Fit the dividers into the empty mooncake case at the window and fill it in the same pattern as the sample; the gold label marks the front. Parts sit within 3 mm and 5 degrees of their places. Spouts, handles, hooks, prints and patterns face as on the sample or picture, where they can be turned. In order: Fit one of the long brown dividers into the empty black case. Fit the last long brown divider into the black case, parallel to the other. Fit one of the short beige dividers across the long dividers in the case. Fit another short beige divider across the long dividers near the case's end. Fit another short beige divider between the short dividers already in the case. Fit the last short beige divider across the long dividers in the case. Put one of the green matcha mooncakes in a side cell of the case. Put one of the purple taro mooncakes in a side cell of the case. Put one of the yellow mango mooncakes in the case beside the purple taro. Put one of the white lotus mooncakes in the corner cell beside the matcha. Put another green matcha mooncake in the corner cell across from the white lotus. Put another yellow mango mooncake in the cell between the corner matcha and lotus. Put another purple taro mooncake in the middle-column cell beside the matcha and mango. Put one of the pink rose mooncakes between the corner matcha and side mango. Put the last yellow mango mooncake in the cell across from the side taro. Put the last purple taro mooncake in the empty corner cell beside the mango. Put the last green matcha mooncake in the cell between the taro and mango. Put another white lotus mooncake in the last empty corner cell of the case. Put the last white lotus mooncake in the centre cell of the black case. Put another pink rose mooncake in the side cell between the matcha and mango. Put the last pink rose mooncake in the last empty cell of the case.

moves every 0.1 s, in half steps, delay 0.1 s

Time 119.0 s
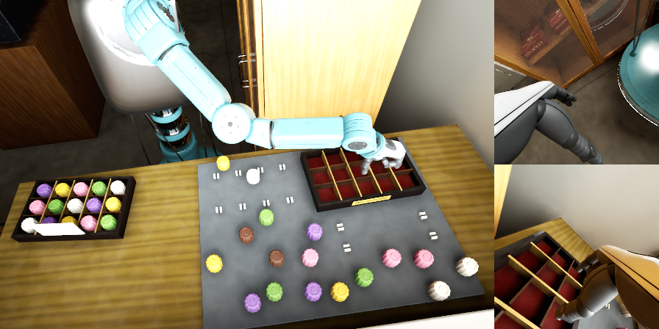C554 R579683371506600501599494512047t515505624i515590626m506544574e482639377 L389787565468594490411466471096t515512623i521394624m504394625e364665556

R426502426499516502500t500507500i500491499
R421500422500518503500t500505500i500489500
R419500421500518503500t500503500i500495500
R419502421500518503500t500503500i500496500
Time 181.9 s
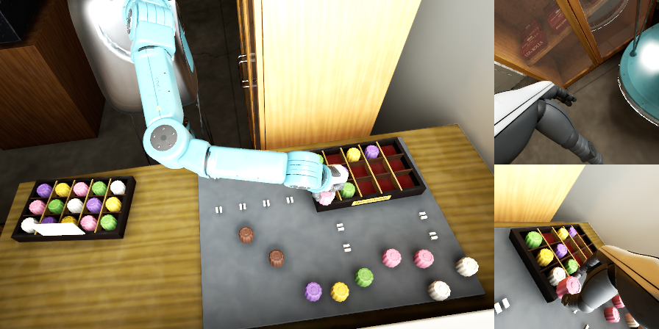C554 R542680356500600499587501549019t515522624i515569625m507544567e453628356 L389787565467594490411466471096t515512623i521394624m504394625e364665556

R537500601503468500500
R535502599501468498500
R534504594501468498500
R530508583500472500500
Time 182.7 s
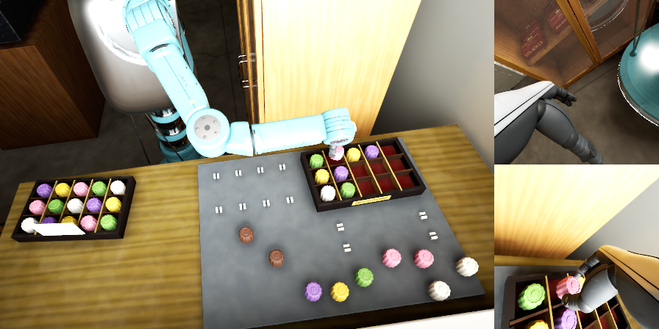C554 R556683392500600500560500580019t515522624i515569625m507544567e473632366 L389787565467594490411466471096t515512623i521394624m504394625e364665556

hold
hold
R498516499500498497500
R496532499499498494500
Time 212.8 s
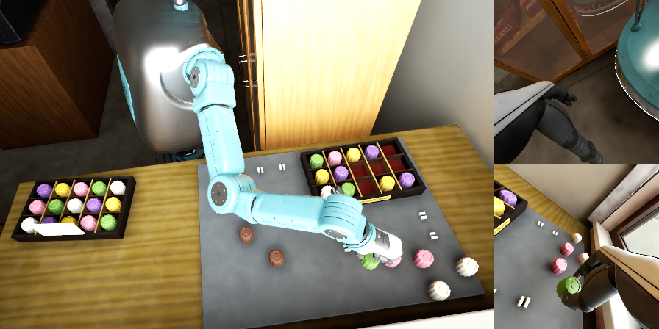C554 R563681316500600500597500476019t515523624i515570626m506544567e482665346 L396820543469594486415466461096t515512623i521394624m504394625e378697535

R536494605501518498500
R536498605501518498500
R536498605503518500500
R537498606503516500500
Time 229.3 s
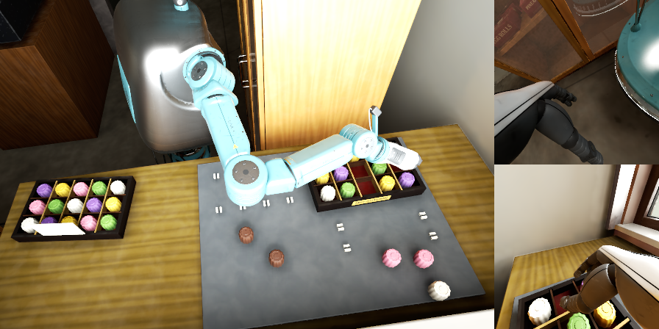C554 R597682381536577553581502442027t515517625i515576625m506543574e491646343 L396820543469594486415466461096t515512623i521394624m504394625e378697535

R501498488499506502500t500499499i500502500
R501498476499512502500
R500500460499520502500t500499500
R500500447497526500500e490514500
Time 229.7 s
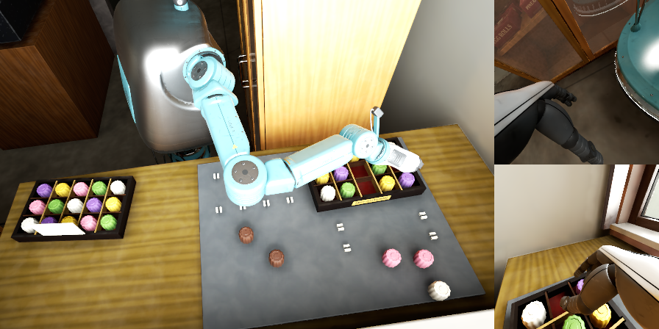C554 R597682376540577549576502435029t515517624i515577625m506543574e490646343 L395820543469594486415466461096t515512623i521394624m504394625e378697535

R500500434497532500500
R500502427499534502500
R498504426498536503500
R500502424496538502500
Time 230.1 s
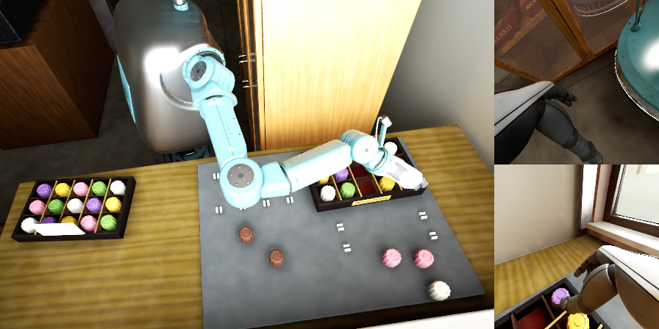C554 R598682363548578539561502421029t515516624i515577625m506543574e489648343 L396820543469594486415466461096t515512623i521394624m504394625e378697535

R501500426496538502500
R501502426498536503500e510500503
R503502427498536503500
R503502427499536502500
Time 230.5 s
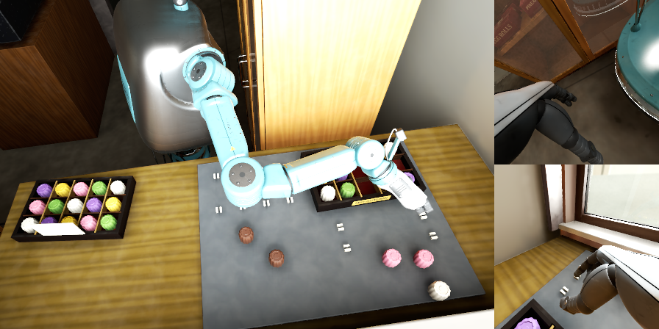C554 R598682344556580521534501406029t515516625i515577625m506543574e491648343 L395820543469594486415466461096t515512623i521394624m504394625e378697535

R501504426499536502500
R501504426498538503500
R501504426499538504500
R503502427499536504500
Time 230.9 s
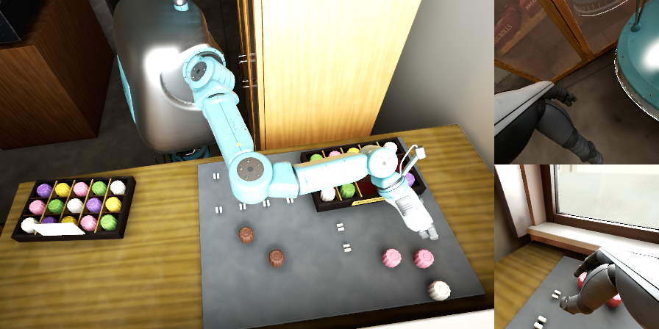C554 R598683327558581505507501400029t515516625i515577625m506543574e496644344 L395820543469594486415466461096t515512623i521394624m504394625e378697535

R504502425498536503500
R504504425498536503500
R503508427499538504500
R503510427500538503500
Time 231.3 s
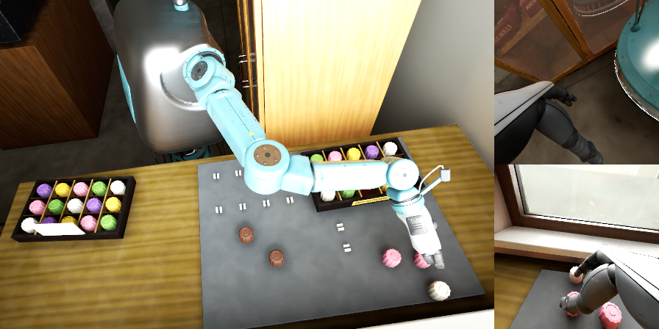C554 R599684310555583489480501402029t515516625i515577625m506543574e506637348 L396820543469594486415466461096t515512623i521394624m504394625e378697535

R504512432500534503500e564478538 Le502500501
R502516441500530503500
R502524461500524503500
R503520477499518502500
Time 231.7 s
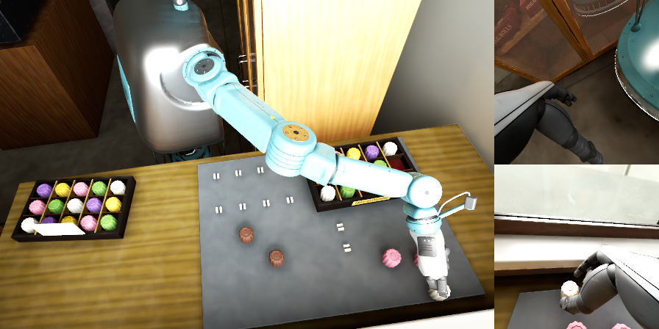C554 R599688298550584478459501409029t515516625i515577625m506543574e519634357 L396820543469594486415466461096t515512623i521394624m504394625e378697535

R501512488
R499504494
R498500499
hold
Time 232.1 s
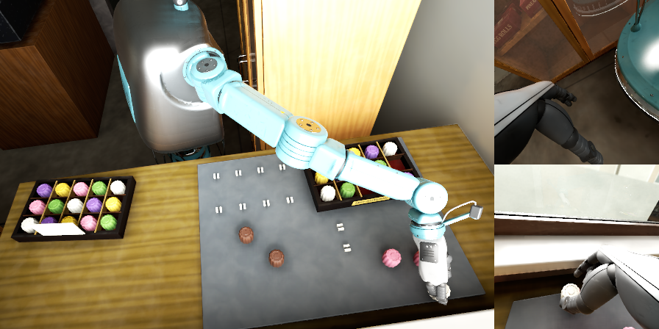C554 R599690296548584476455500411029t515516625i515577625m506543574e522636360 L396820543469594486415466461096t515512623i521394624m504394625e378697535

R502502501
R500514500
R500528500498502499500
R500528500
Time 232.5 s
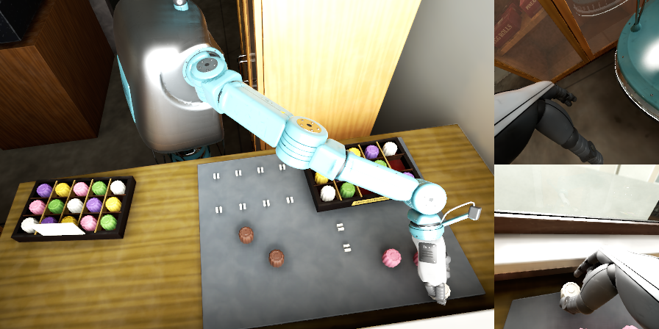C554 R599693296548584475455500411029t515516625i515577625m506543574e523637361 L395820543469594486415466461096t515512623i521394624m504394625e378697535

R500518500
R500508500
hold
hold
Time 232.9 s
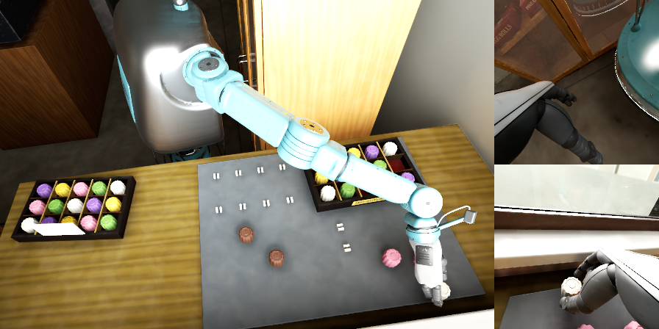C554 R599695296549584475454500411029t515516625i515577625m506543574e524638362 L396820543469594486415466461096t515512623i521394624m504394625e378697535

hold
R500502500t500505500i500495500
hold
Rt500505500i500495500
Rt500505500i500496500
Ri500496500
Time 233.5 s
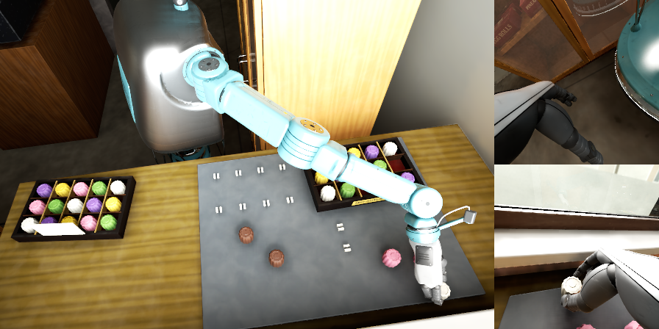C554 R599695296548584475454500411021t515522625i515572625m506543574e524638362 L396820543469594486415466461096t515512623i521394624m504394625e378697535

Rt500500499i500499500
Rt500504499i500496499m500500499
Rt500505499i500495499m500500497
R500494500
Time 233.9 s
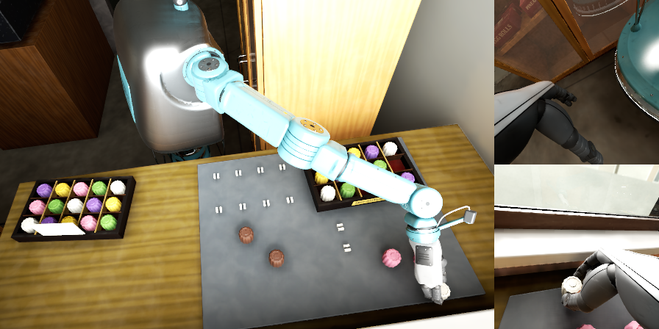C554 R599695296548584475454500411020t515523624i515571625m507543573e524638362 L396820543469594486415466461096t515512623i521394624m504394625e378697535

R500486500m500500497
R498468499t501505499m500500497
R498452503502498501500m500500497
R491446518502486501500t500505499i501495499m500500497
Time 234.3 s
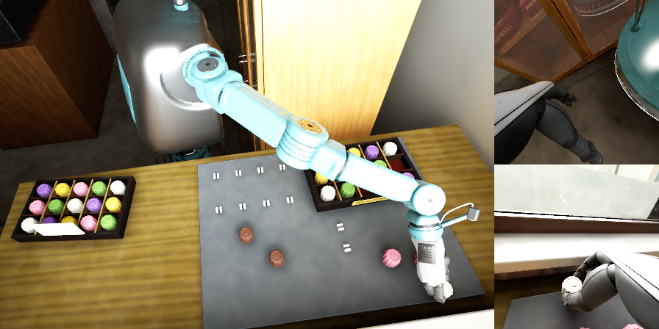C554 R599689296548584475455500411019t515523624i515571625m507544569e522635360 L396820543469594486415466461096t515512623i521394624m504394625e378697535

R487450538500474500500
R480462553500468497500
R476476567501464498500
R475488576500462500500
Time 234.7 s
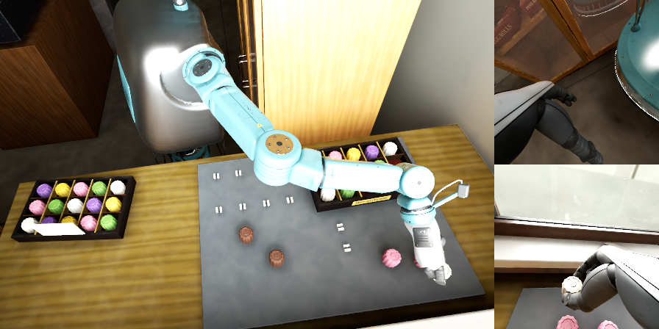C554 R595681308553584487475500403019t515523624i515570625m507543567e504637347 L395820543469594486415466461096t515512623i521394624m504394625e378697535

R474496578500462500500
R474500578500462500500
R472500577502462501500
R472502577502462501500
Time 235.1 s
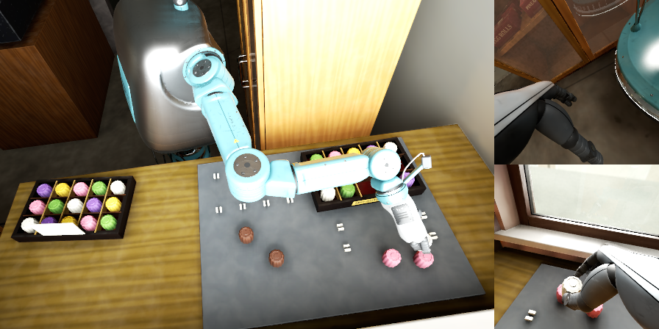C554 R590680325555584501502499400019t515523624i515570625m507543567e490642342 L396820543469594486415466461096t515512623i521394624m504394625e378697535

R474504578502462501500
R474502578502462501500
R474502578502462501500
R475502576500462500500
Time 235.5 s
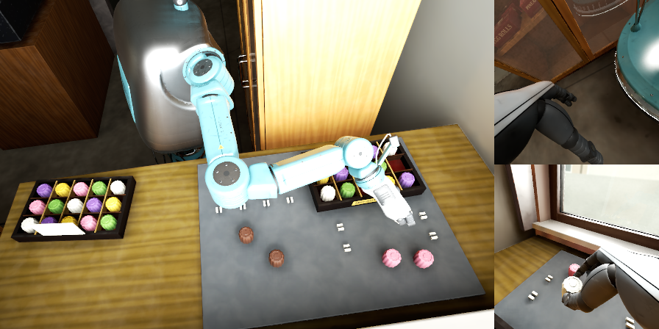C554 R584680342552584516530500405019t515523624i515570625m507543567e480644340 L396820543469594486415466461096t515512623i521394624m504394625e378697535

R475502576500462500500e468512499
R475502576502462501500e468514499
R475500576502462501500
R476500577502462501500
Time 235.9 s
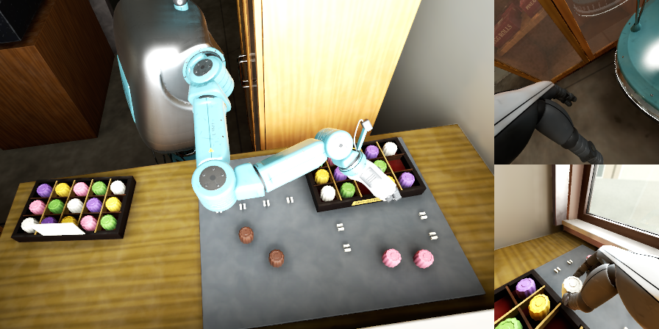C554 R578680359546584530555500417019t515523624i515570625m507543567e474646340 L395820543469594486415466461096t515512623i521394624m504394625e378697535

R476502577502462501500
R477506573500464500500
R479508564500468500500e490504500
R483512550502474501500e494506501
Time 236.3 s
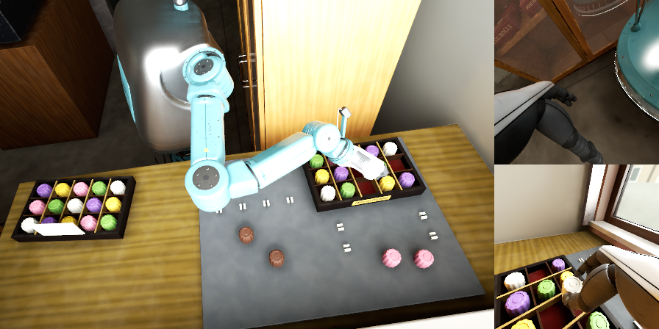C554 R573681375536584540575499434019t515523624i515570625m507543567e471645340 L396820543469594486415466461096t515512623i521394624m504394625e378697535

R489514534502482501500
R496510519500490500500
hold
hold
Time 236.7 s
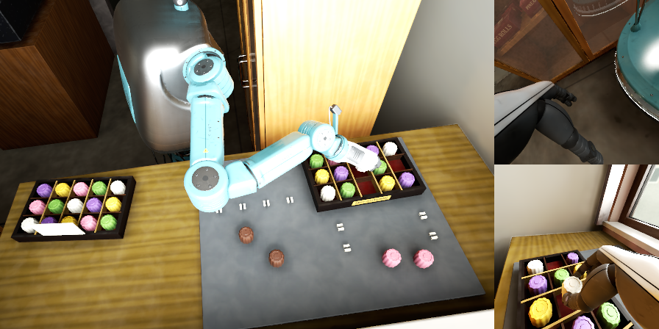C554 R571683380532584543580500440019t515523624i515570625m507543567e471646340 L395820543469594486415466461096t515512623i521394624m504394625e378697535

hold
R499516502503500502500
R499532502505502504500
R499538502
R500534500
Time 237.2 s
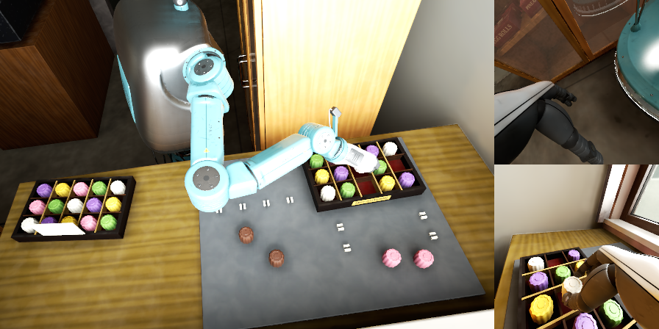C554 R571687380531584545580502440019t515523624i515570625m507543567e471646340 L395820543469594486415466461096t515512623i521394624m504394625e378697535

R498526499
R498518499
hold
R500502500
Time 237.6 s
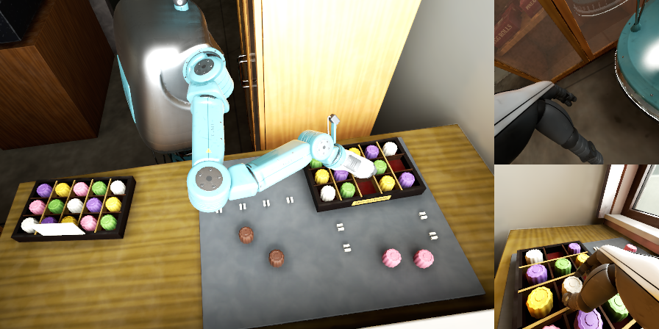C554 R571692380531584545580502440019t515523624i515570625m507543567e471646340 L396820543469594486415466461096t515512623i521394624m504394625e378697535

hold
hold
Rt500502500i500498500
R500498500t500501500i500500501
Rt500499500i500501500
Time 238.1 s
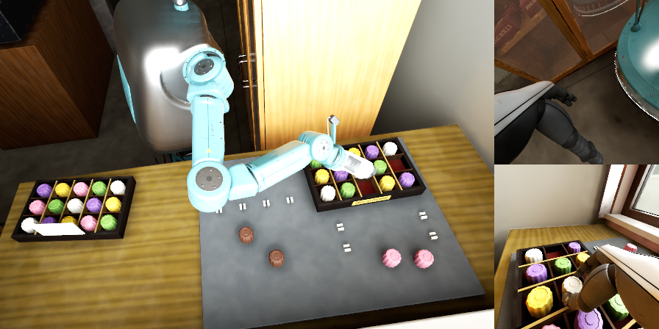C554 R571692380531584545580502440019t515523624i515571625m507543567e471646340 L396820543469594486415466461096t515512623i521394624m504394625e378697535

Rt500498500i500501500
Rt500497500i500502499
R502498501t500497500i500503500
R502486501t500497500i500502500
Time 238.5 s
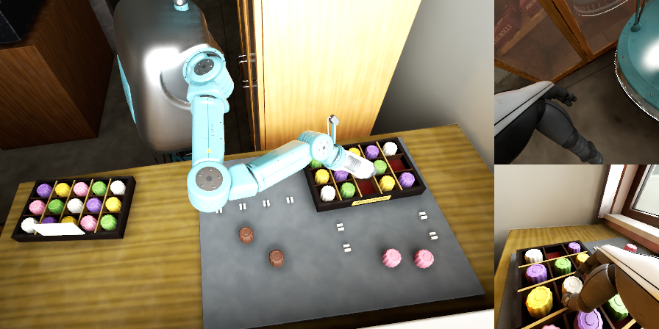C554 R571692380531584545580502440022t515521624i515573625m507543567e471646340 L396820543469594486415466461096t515512623i521394624m504394625e378697535

R502474501t500497500e500502500
R508470496499500502500m500500502e506500499
R522470491496498502500i500501500m500500505
R549478479491498506500t501499500m500500506
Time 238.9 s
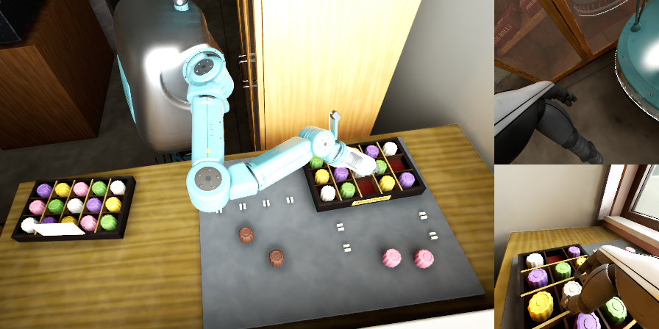C554 R572687380531584544580502440025t514519624i515574625m507543568e473645340 L395820543469594486415466461096t515512623i521394624m504394625e378697535

R575488467488498509500
R588494456486498509500m500500503
R589496449484498511500
R585496441484500511500
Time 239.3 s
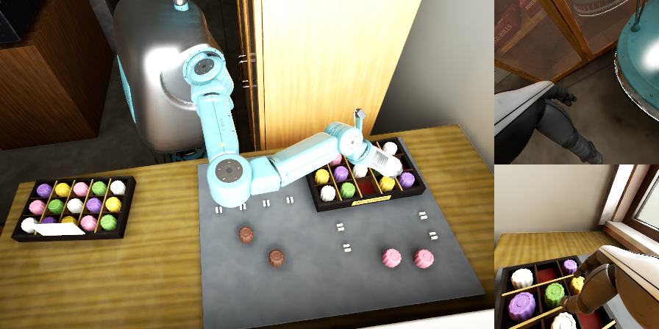C554 R588685372525590537581502441026t515518624i515575625m507543574e490639342 L396820543469594486415466461096t515512623i521394624m504394625e378697535

R578498434484500508500
R562500421484498508500
R543500410483498510500
R518498403483498510500
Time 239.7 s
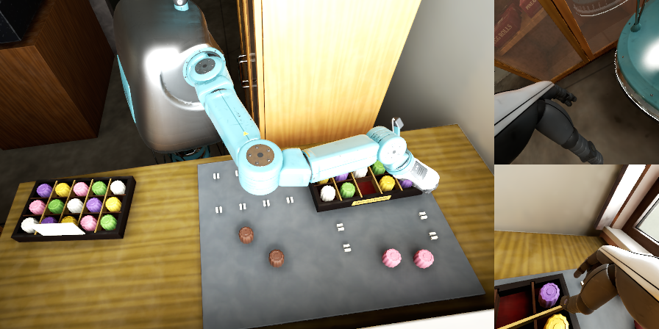C554 R603685356517595527582502442026t515518624i515575625m507543574e503636347 L396820543469594486415466461096t515512623i521394624m504394625e378697535

R492498404483498510500
R467500407483500510500
R449502411483500510500
R438504420484498508500e454516481
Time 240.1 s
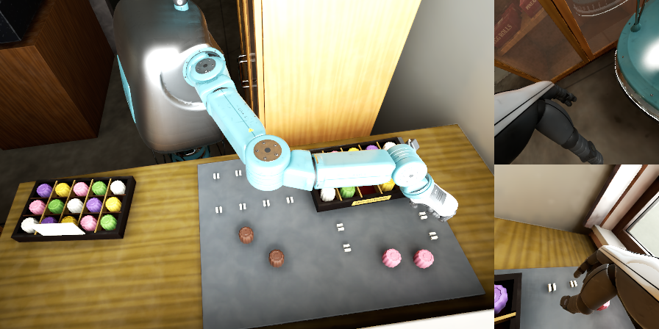C554 R599684336509598516582501443026t515518624i515575625m507543574e500636345 L396820543469594486415466461096t515512623i521394624m504394625e378697535

R432508428484498508500e447520480 Le494502498
R430512440486498509500e446516482
R436514449486498509500e451510485
R451518463490498507500e463508489
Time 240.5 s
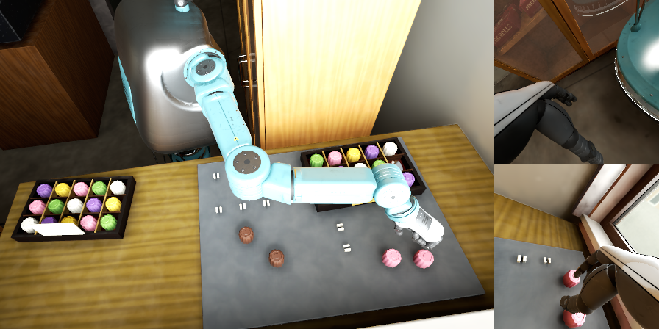C554 R585686321503600505583500444026t515518624i515575625m507543574e489639342 L395820543469594486415466461096t515512623i521394624m504394625e377697535

R469518479494500505500e475506493
R484512491e488504496
R495504496e496502499
Re500500500
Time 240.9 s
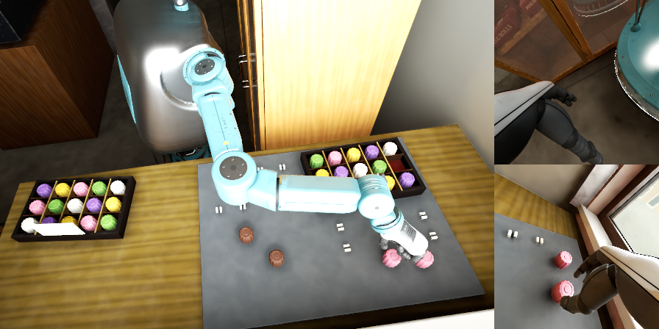C554 R579689316500600500583500444026t515518624i515575625m507543574e486640341 L396820543469594486415466461096t515512623i521394624m504394625e378697535

hold
R502502501t500498500i500502500
R500514500
R499526502
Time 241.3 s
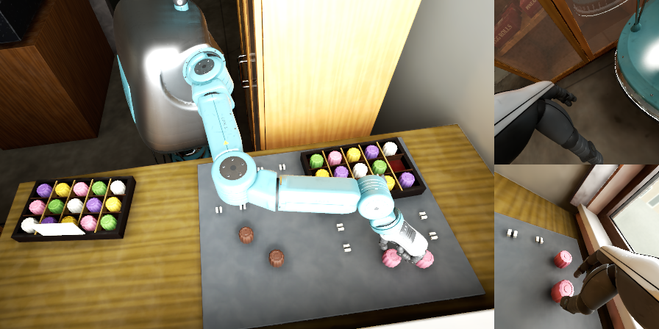C554 R579691316500600500583500444028t515517624i515577625m507543574e486640341 L396820543469594486415466461096t515512623i521394624m504394625e378697535

R497526500
R500518500
R500510500
hold
